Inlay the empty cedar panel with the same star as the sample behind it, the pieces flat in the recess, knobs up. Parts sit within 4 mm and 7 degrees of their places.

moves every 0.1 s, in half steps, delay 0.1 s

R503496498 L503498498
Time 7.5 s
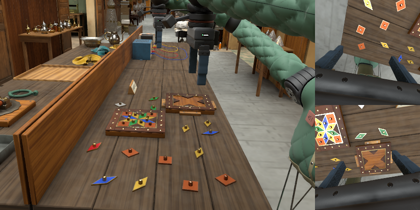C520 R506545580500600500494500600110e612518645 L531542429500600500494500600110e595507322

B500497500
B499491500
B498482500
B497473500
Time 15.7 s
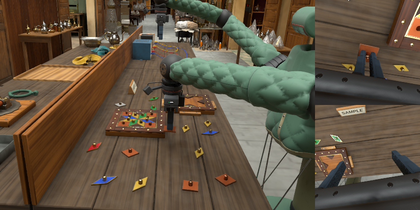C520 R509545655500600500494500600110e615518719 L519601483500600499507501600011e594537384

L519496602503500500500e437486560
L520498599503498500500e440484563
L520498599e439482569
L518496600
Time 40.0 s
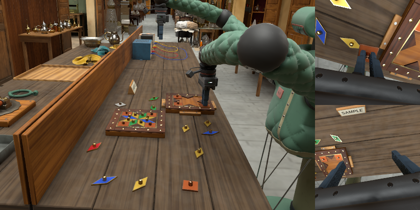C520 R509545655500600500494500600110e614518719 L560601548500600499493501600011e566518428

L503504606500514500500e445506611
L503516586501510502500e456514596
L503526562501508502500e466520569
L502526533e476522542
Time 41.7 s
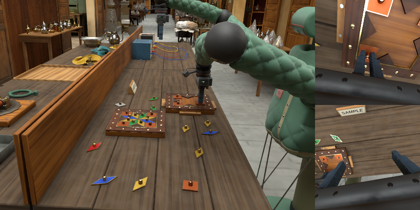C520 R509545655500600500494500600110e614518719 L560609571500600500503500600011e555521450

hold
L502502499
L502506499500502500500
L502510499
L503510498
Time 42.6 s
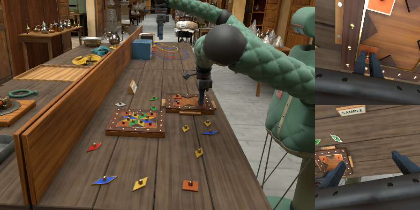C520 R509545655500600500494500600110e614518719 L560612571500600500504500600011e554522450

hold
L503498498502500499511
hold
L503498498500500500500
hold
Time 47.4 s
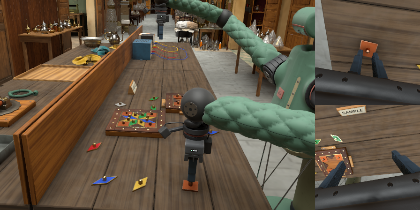C520 R509544654500600500494500600110e614518719 L531611418500600500515500599022e642559356

hold
hold
L501516502
L500532500e490496503
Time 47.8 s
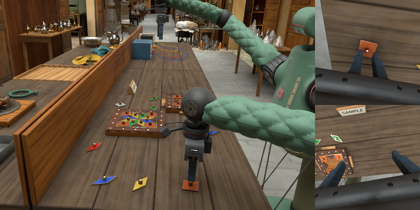C520 R509544654500600500494500600110e614518719 L531613418500600500515500599022e642559356

L502528499e488498504
L503514500
L503508500
hold
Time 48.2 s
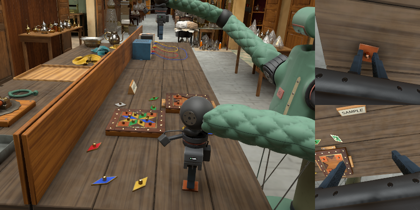C520 R509544654500600500494500600110e614518719 L531618418500600500515500599022e642560356

hold
L503496500500500500478
hold
hold
hold
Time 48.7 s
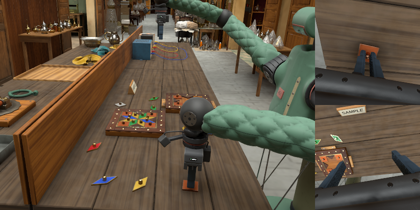C520 R509544654500600500494500600110e614518719 L531618418500600501515499599011e642560356

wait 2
L501484502
L501466504
L503442515
L508428531
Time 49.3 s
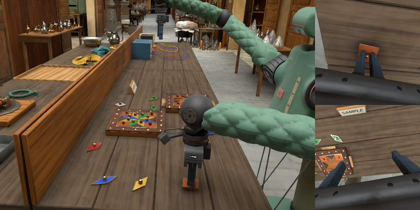C520 R509544654500600500494500600110e614518719 L531613419500600501515499599011e641558356

L513436562
L516454587499498498500e452462520
L517474601
L517488606500498500500
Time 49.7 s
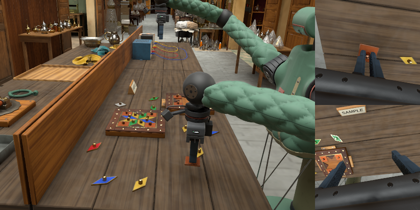C520 R509544654500600500494500600110e614518719 L534602433500600500514500599011e634552359

L521498604
L521496604501498502500e438470530
L519496602e436464534
L521496604502498499500
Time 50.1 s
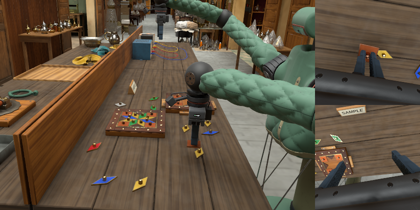C520 R509544654500600500494500600110e614518719 L537601456500600500513501599011e622545365

L519498605502498499500
L518498603e424472548
L519498602500498500500e424468552
L519496602e424470555
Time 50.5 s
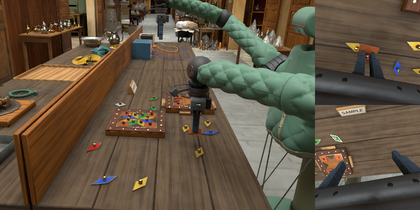C520 R509545655500600500494500600110e614518719 L541601479500600500511500599011e607539374

L521496604501498502500e421472562
L518496603503498500500e423470568
L519498605502498499500e421472575
L519498602e423478578
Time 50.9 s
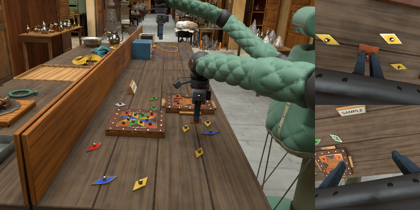C520 R509545655500600500494500600110e615518719 L545601502500600500510500600011e591531389

L519498602501498502500e427478580
L519496602501498502500e429478586
L521496601e431480589
L520496599502498499500e437482590
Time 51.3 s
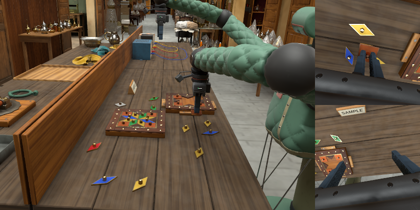C520 R509545655500600500494500600110e615518719 L549601525500600499508501600011e576525407

L518496600e440486595
L519496602501498502500e443488598
L518498600501498502500e447488600
L518496600e451490602
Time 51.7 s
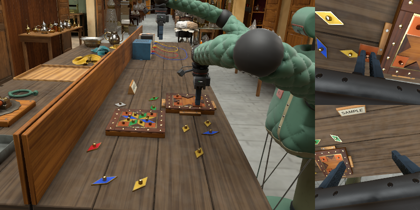C520 R509545655500600500494500600110e615518719 L553601548500600499507501600011e564520428

L519496602502498499500e456492606
L520498599
L521498604501498502500
L519498602501498502500e469498611
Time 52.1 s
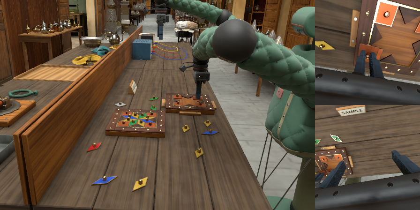C520 R509545655500600500494500600110e614518719 L556602571500600500506500600011e556518451

L520500599e474500608
L520504596500498500500e476508606
L515518578e479516587
L510528555503498500500e484522566
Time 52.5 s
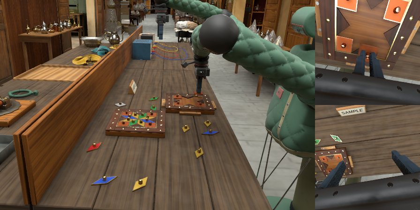C520 R509545655500600500494500600110e614518719 L560603593500600499504501600011e552517473

L506528528
L505520506
L503512498
L503504498
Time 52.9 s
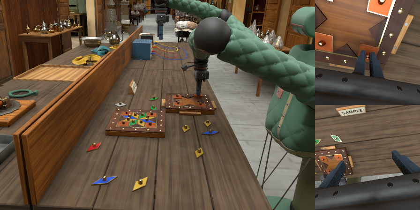C520 R509545655500600500494500600110e614517719 L561609598500600500503500600011e550520477

hold
L502498499
hold
hold
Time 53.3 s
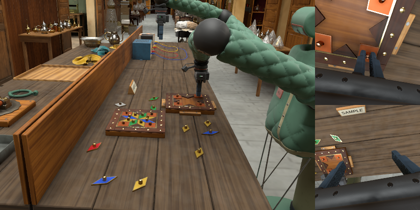C520 R509545655500600500494500600110e614518719 L561610598500600500503500600011e550520477

hold
hold
L502496496
L504496495
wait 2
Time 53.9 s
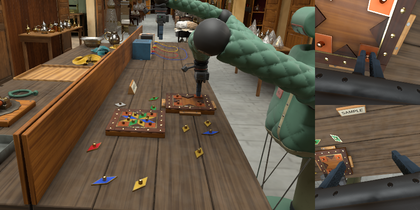C520 R509545655500600500494500600110e614518719 L561610598500600500503500600011e550520477

hold
L502502499
L502506499
L502508499
L502510499
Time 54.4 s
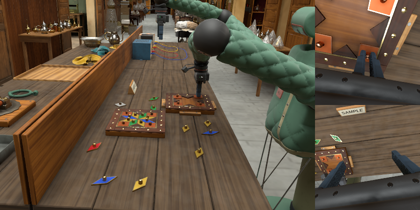C520 R509545655500600500494500600110e614518719 L561611598500600500503500600011e550521477

L504506499
L507500503
hold
hold
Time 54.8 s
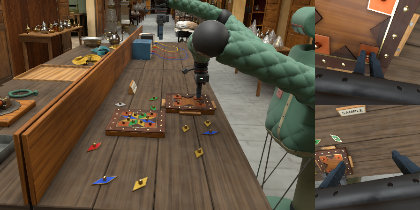C520 R509545655500600500494500600110e614518719 L562612598500600500503500600011e550521478

hold
L503498498500500500511
hold
hold
L502496499
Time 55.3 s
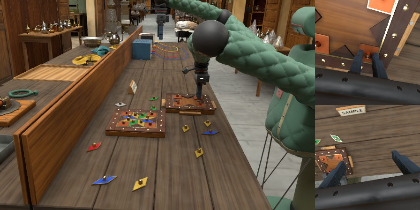C520 R509545655500600500494500600110e614518719 L562612598500600500503500600022e550521478

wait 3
L502484499
L504468495
L504454475500502500500
L502450449500504500500e514482451
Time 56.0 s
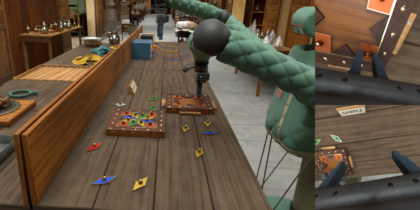C520 R509545655500600500494500600110e614518719 L562608598500600500503500600022e551519475

L501460420500504500500
L503478402500506500500
L501490393500508500500e517512397
L501496393500508500500e522512398
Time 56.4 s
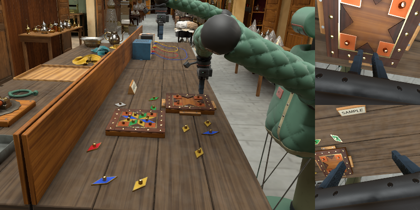C520 R509544655500600500494500600110e614518719 L562601580500600500508500600022e556517454

L501498393498508501500e526516400
L503498392498508501500e531520396
L505496390499506498500e537522394
L503498392499506498500e540524399
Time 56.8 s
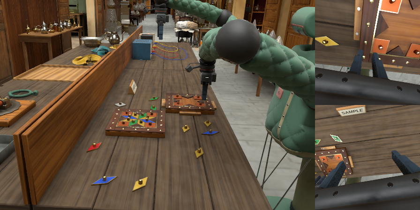C520 R509545655500600500494500600110e615518719 L562601556500600500514500599022e564520430

L501504393500508500500e543532400
L502514400500508500500e544534407
L503530419498506501500
L503540446498504501500
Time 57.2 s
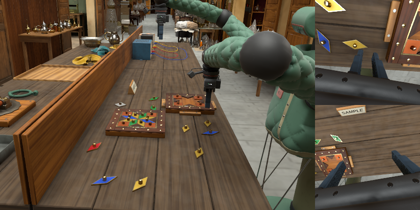C520 R509544655500600500494500600110e615518719 L562605532500600501520499598022e574526409

L501536474
L501526492
hold
L502500499
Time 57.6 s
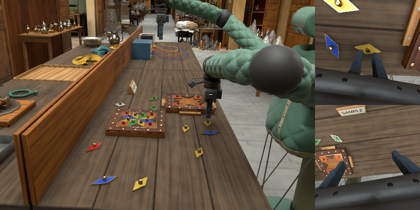C520 R509545655500600500494500600110e615518719 L562611529500600500520500598022e574530406

L503498498500500500500
hold
L502500499
L502516499
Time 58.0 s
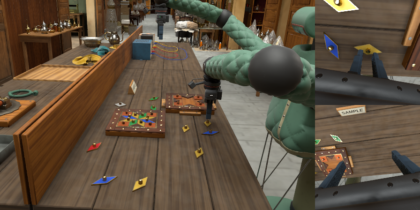C520 R509545655500600500494500600110e614518719 L563611529500600500520500598022e574530406

L503530500e486518508
L503530500e487516509
L502518499
hold
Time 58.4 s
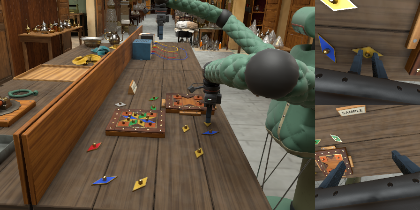C520 R509545655500600500494500600110e614518719 L563617529500600500520500598022e572533407

hold
L502498499500500500478
hold
hold
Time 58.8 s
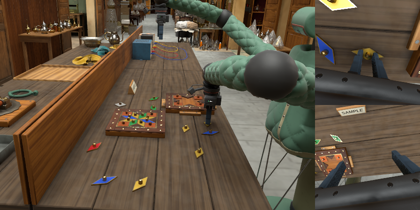C520 R509544655500600500494500600110e615518719 L563618529500600500520500598012e572533407

hold
hold
hold
L502486499
L503472500500498500500
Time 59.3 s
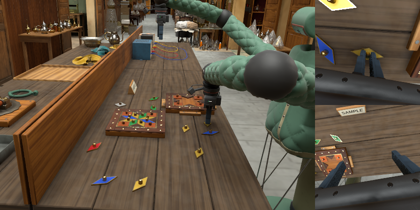C520 R509545655500600500494500600110e614518719 L562617529500600500520500598011e573532407

L500450510500494500500
L496432522500488500500e498464521
L490434547500480500500e484458549
L483448572500474500500e467462573
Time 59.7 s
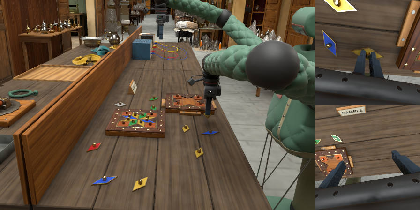C520 R510544655500600500494500600110e615518719 L561605535500600500511500599011e572525412

L480472588500472500500e454472590
L478488592501472502500e453480596
L478494592501474502500e454488597
L481496590503474500500e459492597
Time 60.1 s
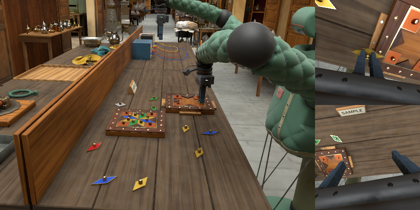C520 R509545655500600500494500600110e614518719 L556601555500600499490501600011e563518432

L481502590503472500500e462496597
L481510586501474502500e465502595
L485520565501480502500e471510576
L490528544501484502500
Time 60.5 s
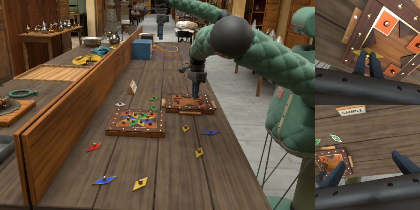C520 R509545655500600500494500600110e614518719 L552604573500600500472500596011e557517451

L495526521
L501518504
L503510498
L503504498
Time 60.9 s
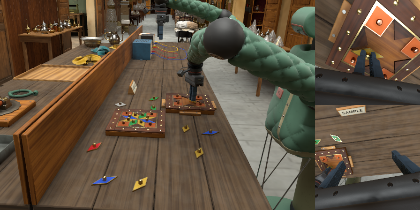C520 R509544655500600500494500600110e614518719 L551609576500600500468500595011e555519455

hold
L502498499
hold
hold
L502500496
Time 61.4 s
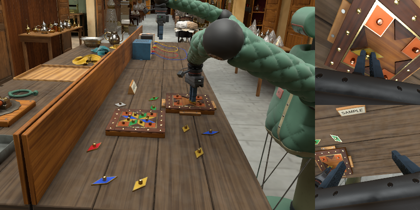C520 R509545655500600500494500600110e614518719 L551610576500600500468500595011e554519455

L502504496500498500500
L502510499
L502510499
L504506495
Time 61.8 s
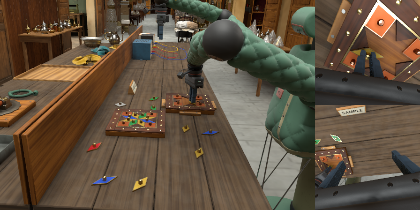C520 R509545655500600500494500600110e614518719 L551612576500600500468500595011e554520455

L503500490500500500511
hold
hold
hold
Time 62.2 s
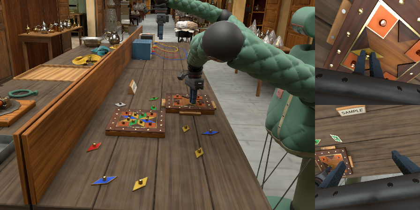C520 R509545655500600500494500600110e614518719 L551612575500600500468500595022e554520454

hold
hold
L503484498
L502470496
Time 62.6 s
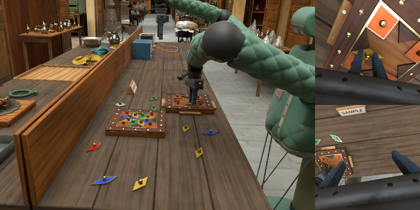C520 R509545655500600500494500600110e614518719 L551611575500600500468500595022e554520454

L499456481500504500500e510488483
L493452460500510500500e516490461
L486460433500518500500e519504434
L483476411500522500500e522518418
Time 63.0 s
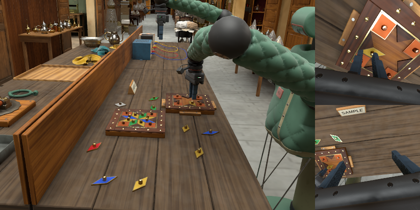C520 R509545655500600500494500600110e614518719 L549603567500600500475500597022e559517444

L480488401500526500500e525526408
L479494399500528500500e528532408
L478498402500528500500e529534414
L480498401500528500500e533534417
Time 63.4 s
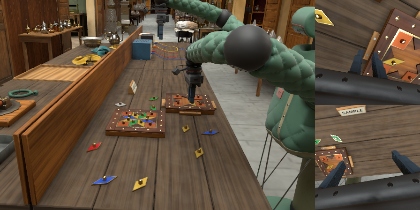C520 R509545655500600500494500600110e615518719 L544601546500600500495500600022e566522423

L480498401500528500500e538534416
L479500399500526500500e540536422
L481508405498526501500e537538429
L482516410498526501500e536538434
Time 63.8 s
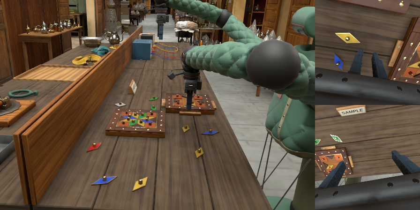C520 R509544655500600500494500600110e615518719 L539602524500600501516500599022e576529404

L486528433500520500500
L492538459499514498500
L496534481
L501522494498502501500
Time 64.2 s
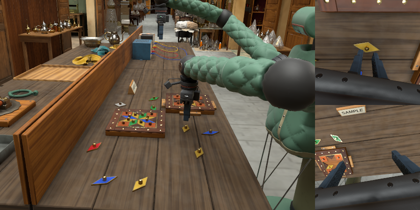C520 R509545655500600500494500600110e615518719 L537610514501600500527500596022e580536397

L502508499
hold
hold
hold
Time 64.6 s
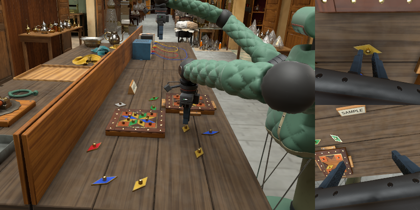C520 R509545655500600500494500600110e615518719 L537611514500600500527500596022e580536397

L503516500
L503532500e487516507
L502530499e489514505
L502518499
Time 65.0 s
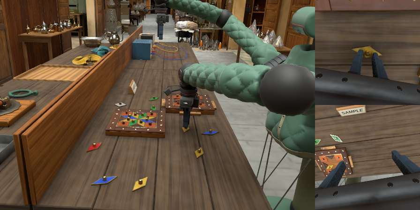C520 R509545655500600500494500600110e615518719 L537617514500600500527500596022e579538397

hold
hold
L502498499500500500478
L502498499
hold
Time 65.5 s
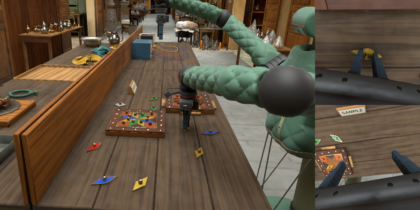C520 R509545655500600500494500600110e615518719 L537618514500600500527500596022e578539397

hold
hold
hold
hold
hold
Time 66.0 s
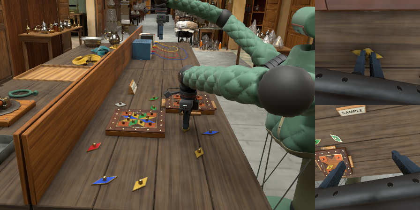C520 R509545655500600500494500600110e615518719 L537618514500600500527500596011e578539397

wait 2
L502484499
L503466500
L505442514501494502500
L505428534500488500500e486462532
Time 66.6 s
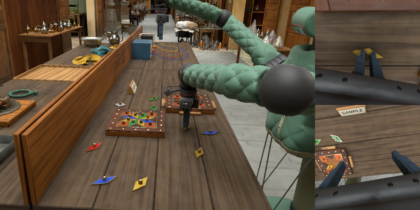C520 R509545655500600500494500600110e615518719 L537613515500600500526500596011e579536398

L507438564500482500500e468458558
L509458587500480500500e452464577
L511478601500478500500e444472590
L509490605500478500500e443478595
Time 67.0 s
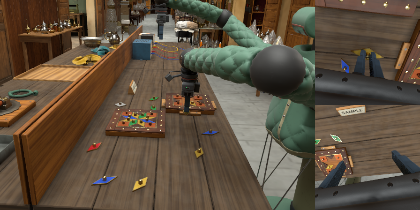C520 R509545655500600500494500600110e615518719 L539602530500600499513501599011e571526413

L510496606503478500500e445484601
L512496605503478500500e450486601
L513496607501478502500e453486606
L512498605501478502500e457490608
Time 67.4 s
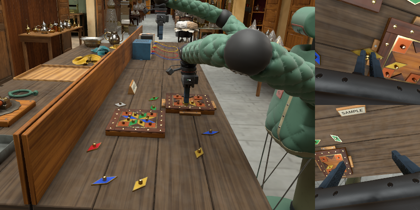C520 R509545655500600500494500600110e615518719 L540601554500600500496500600011e561521435

L512498605500478500500e461492607
L510498606502478499500e467494611
L509500602503478500500
L511504601501478502500
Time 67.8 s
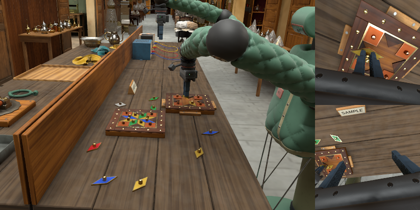C520 R509545655500600500494500600110e614518719 L542602580500600500477500597011e554518458

L511516583501482502500
L507528561501486502500
L505528531e487518544
L503520508e491514521
